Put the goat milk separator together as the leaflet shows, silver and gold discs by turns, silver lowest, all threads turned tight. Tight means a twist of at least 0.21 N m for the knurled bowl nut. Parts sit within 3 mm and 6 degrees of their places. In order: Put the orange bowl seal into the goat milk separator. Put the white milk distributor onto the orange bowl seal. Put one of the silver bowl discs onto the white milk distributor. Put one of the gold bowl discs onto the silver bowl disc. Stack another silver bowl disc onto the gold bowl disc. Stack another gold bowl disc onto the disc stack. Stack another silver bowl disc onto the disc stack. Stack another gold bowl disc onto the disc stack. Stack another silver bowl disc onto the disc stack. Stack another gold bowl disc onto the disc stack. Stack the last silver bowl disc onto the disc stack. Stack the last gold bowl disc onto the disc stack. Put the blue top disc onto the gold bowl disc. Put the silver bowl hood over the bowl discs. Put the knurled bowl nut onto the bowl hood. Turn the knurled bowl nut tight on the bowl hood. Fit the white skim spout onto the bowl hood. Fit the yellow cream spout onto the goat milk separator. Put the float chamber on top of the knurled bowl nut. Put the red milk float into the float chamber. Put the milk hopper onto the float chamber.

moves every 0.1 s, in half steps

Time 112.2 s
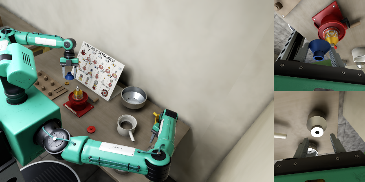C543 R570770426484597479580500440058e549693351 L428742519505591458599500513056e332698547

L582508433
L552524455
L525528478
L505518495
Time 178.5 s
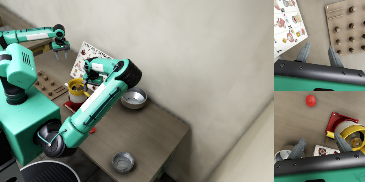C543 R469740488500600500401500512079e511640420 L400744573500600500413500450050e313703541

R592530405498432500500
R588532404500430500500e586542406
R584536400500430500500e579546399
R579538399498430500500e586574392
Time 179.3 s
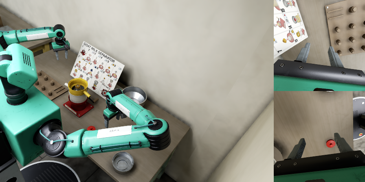C543 R504757446500600500438500421079e546672372 L400744573500600500413500450050e313703541

R563550395500432500500e517606356
R558552393500434500500e497600355
R554554392498436500500e481594355
R550556392498440500500e463588362
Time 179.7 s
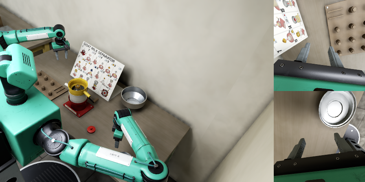C543 R517769424500600500481500402079e546694340 L400744573500600500413500450050e313703541

R545556397500444500500e449574376
R536554406500452500500
R523542432500466500500
R513528458498478498500
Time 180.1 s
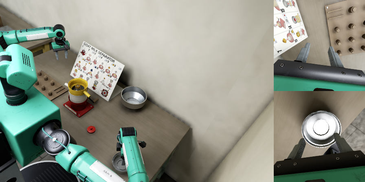C543 R524779407500600501511501401079e535707316 L400744573500600501413500450050e313703541

R506514481
hold
R500498500500500500500
hold
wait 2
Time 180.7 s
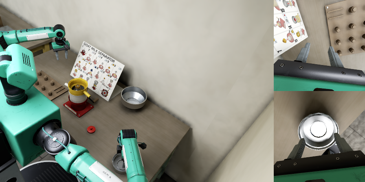C543 R524780405500600500514500401079e534708314 L400744573500600501413500450050e314703541

hold
R496498501
R496500501
hold
hold
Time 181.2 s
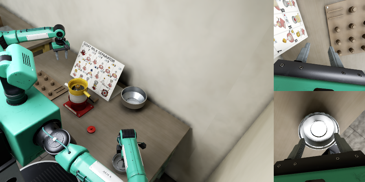C543 R524781406500600500514500401079e534708315 L400744573500600501413500450050e314703541

hold
R500508500
R502522500
R504536499
R502544500
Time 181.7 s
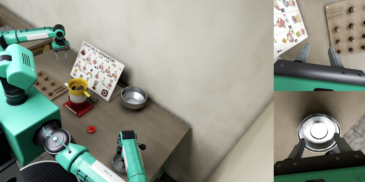C543 R525785406500600500514500401079e535707316 L400744573500600501413500450050e314703541

R502538500
R500526500
R500514498502500500500
R498506498502500500514
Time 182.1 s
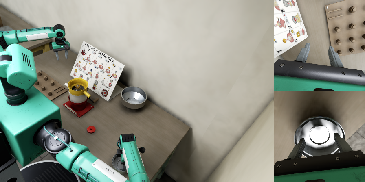C543 R525792406500600500514500401079e536707318 L400744573500600501413500450050e314703541

hold
hold
hold
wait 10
R500484500
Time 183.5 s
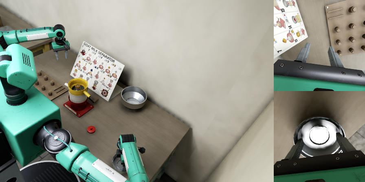C543 R525792406500600500514500401089e536707318 L400744573500600501413500450050e314703541

R499466504
R489446526
R479434553
R468424579
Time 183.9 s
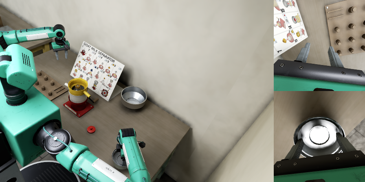C543 R523782412500600500514500401089e539705322 L400744573500600501413500450050e314703541

R462418592
R454416595
R450418595
R446422596500500500500
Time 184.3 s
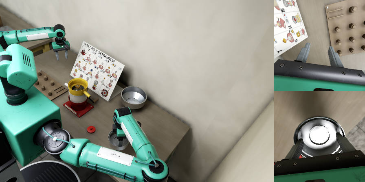C543 R514765432500600500514500401089e548695346 L400744573500600501413500450050e314703541

R442426596
R438430597
R436432597e493442632
R432434598502502498500
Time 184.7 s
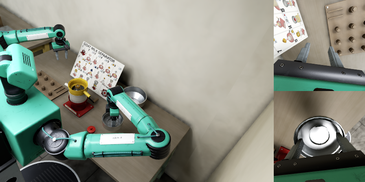C543 R501750452499600499514500401089e550683374 L400744573500600501413500450050e313703541

R428438596
R424444595e464456626
R420448595e456458621
R416452594e447464620
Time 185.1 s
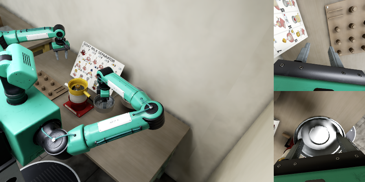C543 R485738473500600500513500401089e542673401 L400744573500600501413500450050e313703541

R413458590e441468615
R409464589e432474612
R405472587e424480609
R400480586
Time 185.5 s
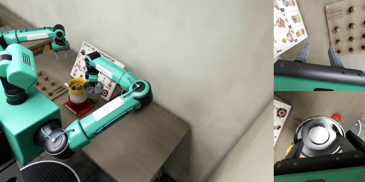C543 R465731492500600499513499401089e528667424 L400744573500600500413500450050e313703541

R398490582
R401506572
R411520560e421510577
R441528538e446512552
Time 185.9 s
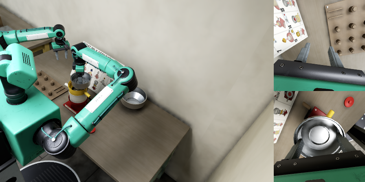C543 R444732508500600499513499401089e511667444 L400744573500600500413500450050e313703541

R470528518e472516530
R493518505e492514513
R500506500502500500500e499510506
R502498498e500504502
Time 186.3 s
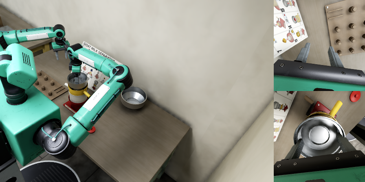C543 R439736511500600500513500401089e507669447 L400744573500600500413500450050e314703541

hold
hold
R501500496
R503504494
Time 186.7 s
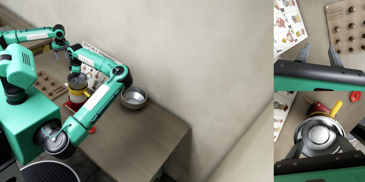C543 R439736511500600500513500401089e507669447 L400744573500600500413500450050e313703541

R503508494
R501510496
R500512498
R500510498
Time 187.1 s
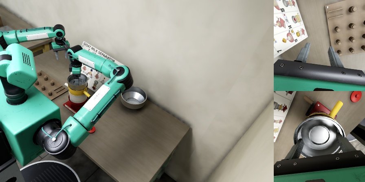C543 R439739511500600500513500401089e507670448 L400744573500600500413500450050e313703541

R499506496
R501502496
hold
hold
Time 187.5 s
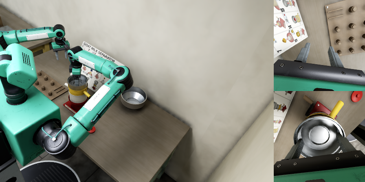C543 R440740511500600500513500401089e508671448 L400744573500600500413500450050e313703541

R500498498500500500490
hold
R499498496
hold
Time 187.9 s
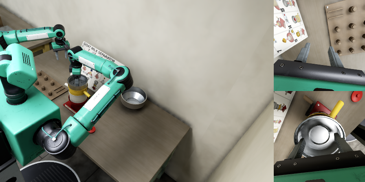C543 R439740511500600500513500401079e508671448 L400744573500600500413500450050e313703541

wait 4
R501498496
hold
R501498496
hold
hold
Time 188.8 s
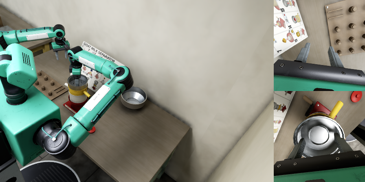C543 R440740511500600500513500401079e508671448 L400744573500600500413500450050e313703541

R499480496
R501460494
R510436483
R521426463500500500460
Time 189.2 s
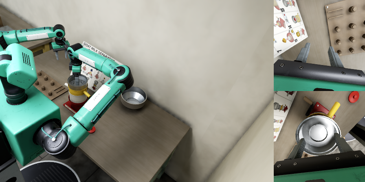C543 R440733509500600500513500401079e508667445 L400744573500600500413500450050e313703541

R543434430500500500460
R561460401500500500467e570474418
R568506390e577494415
R565548395e576518421
